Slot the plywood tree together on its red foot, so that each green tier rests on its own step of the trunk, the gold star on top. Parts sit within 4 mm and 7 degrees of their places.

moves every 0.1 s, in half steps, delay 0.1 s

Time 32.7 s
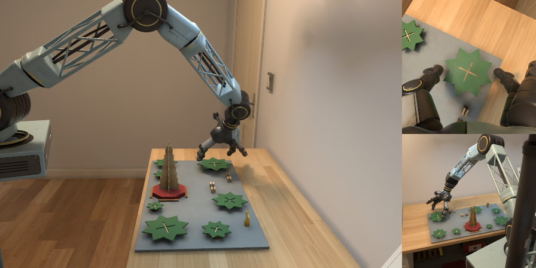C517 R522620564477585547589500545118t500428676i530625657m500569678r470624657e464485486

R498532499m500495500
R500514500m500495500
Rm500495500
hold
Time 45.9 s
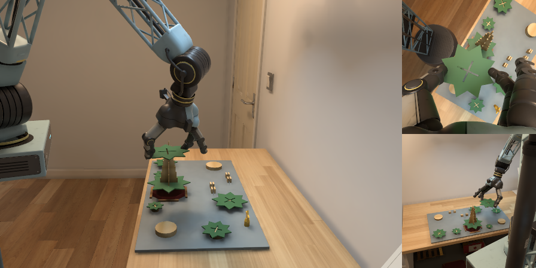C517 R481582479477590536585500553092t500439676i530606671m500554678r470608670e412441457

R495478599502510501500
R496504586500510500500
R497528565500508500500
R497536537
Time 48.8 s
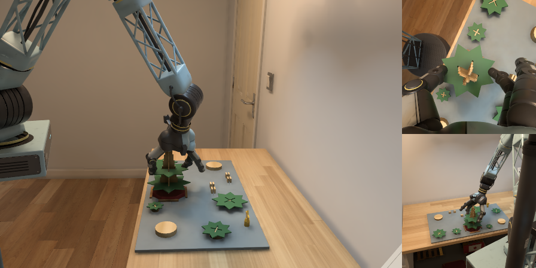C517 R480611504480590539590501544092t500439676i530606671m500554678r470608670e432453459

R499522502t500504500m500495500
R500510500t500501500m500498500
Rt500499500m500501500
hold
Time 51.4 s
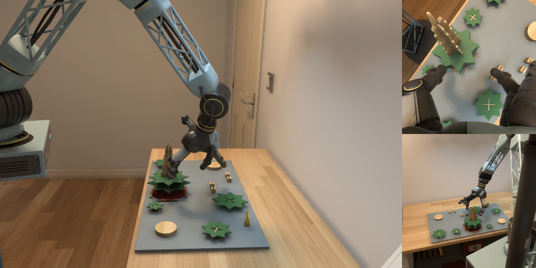C517 R499607497472590534578500563100t500437676i530625657m500560678r470625657e440459458

R607504463500466500500t500501500i500497502m500495500r500498502
R605510464500466500500t500499500i500499500m500499500r500500499
R597522469500468500500
R583530472499472497500t500502500i500502499r500501499
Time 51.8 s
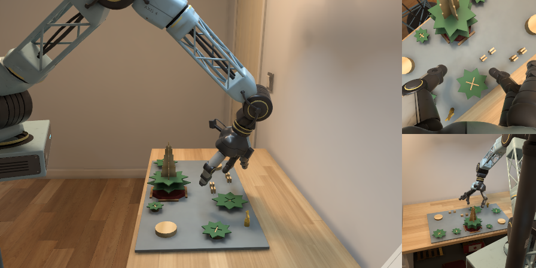C517 R521608489464590526560500580097t500437676i530623658m500557678r470623659e454473457

R554534483499480497500
R525530494498490499500r500503497
R505518499r500504497
hold
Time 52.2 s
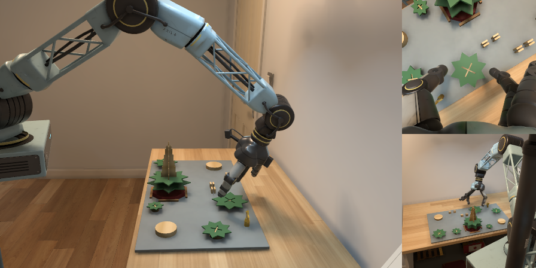C517 R531615486461590521549501587096t500439676i530625657m500558678r470622660e463486457

R500500500501500498500r500503497
R500500500
hold
hold
hold
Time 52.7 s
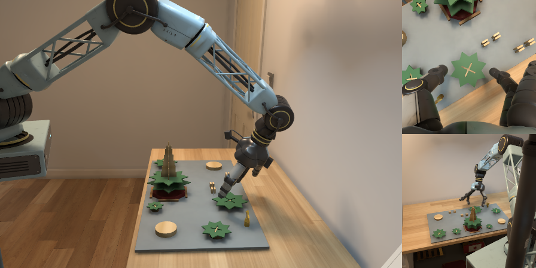C517 R531615486462590521549500587096t500439676i530625657m500558678r470625657e464486457

R500512500
R500526500
R499546502
R499556502t500501500m500498500
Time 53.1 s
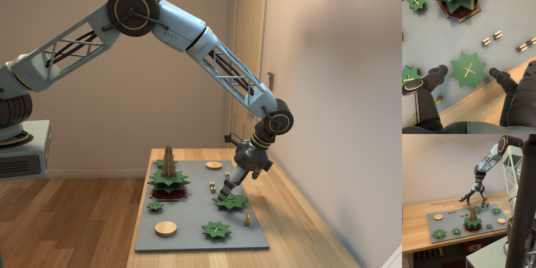C517 R531619486462590521549500587096t500439676i530625657m500558678r470625657e464488457

R498548499t500505500m500495500
R501532498
R500512500m500495500
Rm500495500
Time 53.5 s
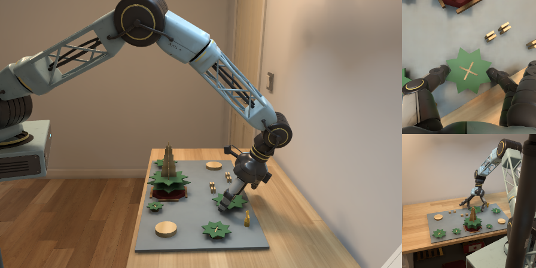C517 R531627486462590522549500587088t500443676i530625657m500554678r470625657e468493457

R498500499t500502500
Rt500502500m500497500
Rt500504500
Rt500501500m500499500
Rt500503500i500498501m500494500r500497503
Rt500503500i500495504m500493500r500493506
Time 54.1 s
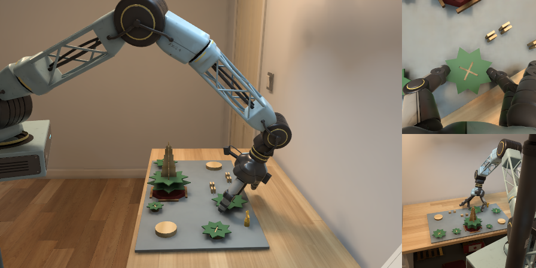C517 R531628486462590521549500587083t500445676i530625657m500551678r470625657e468493457

R500498500t500504500i500493506m500493500
R500488500i500496503r500492506
R499474502t500505500i500498501r500492506
R496450502500506500500i500499500r500492506
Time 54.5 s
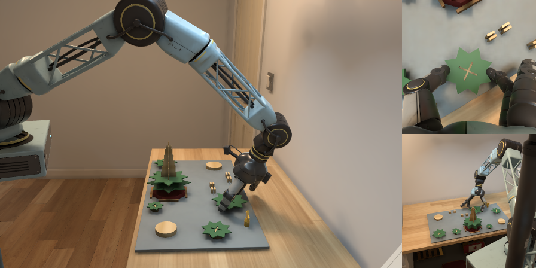C517 R531627486462590521549500587082t500445676i530615665m500549678r470618663e467493457

R489430503500512500500r500492505
R478414506500518500500
R468408511500520500500
R456408516500522500500i500505496r500498501
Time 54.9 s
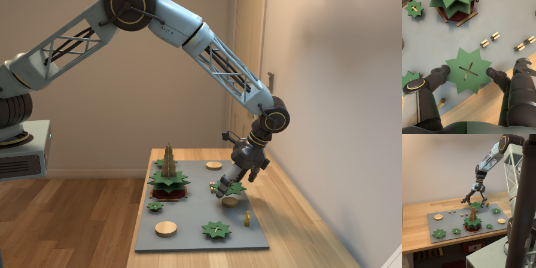C517 R528614486464590524556500583081t500445676i530609670m500549678r470608669e461483456

R445414519501522503500
R438420519501522503500
R433426523502520501500
R425432526502520501500
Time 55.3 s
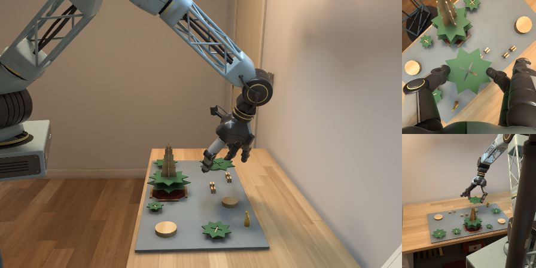C517 R518595490469590529569500573081t500445676i530608670m500549678r470606670e447465457

R421438528501522503500
R417446528501522503500
R413454530501520503500
R408464530502520501500
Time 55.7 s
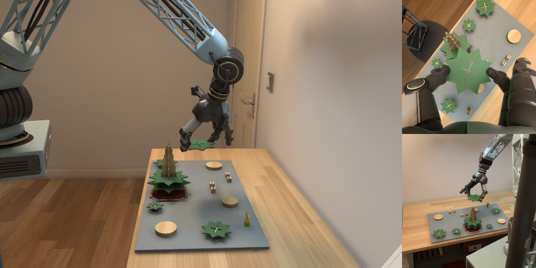C517 R501582496474590534579500561081t500445676i530608670m500550678r470606670e428450460

R410478531502520501500
R425504526499518502500
R444526521499516502500
R471536511
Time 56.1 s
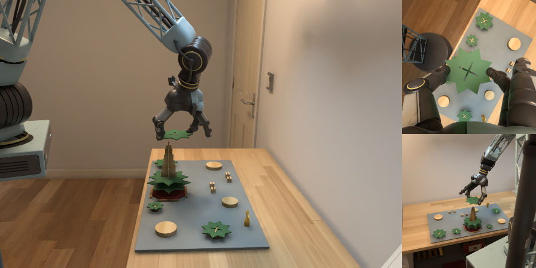C517 R483578502480590538587499549081t500445676i530608670m500549678r470606670e411440465

R486528504502504501500
R497516501
hold
R500500500
